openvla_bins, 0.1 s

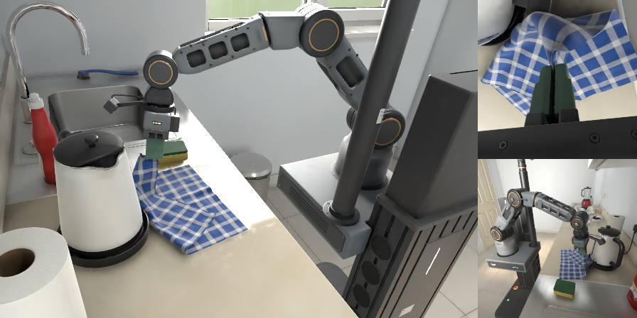R -192 -16 808, -16 91 39, -18 -42 89, 2. Camera 557, 7 -84 -54

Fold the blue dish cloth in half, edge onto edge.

137 129 138 135 126 124 0
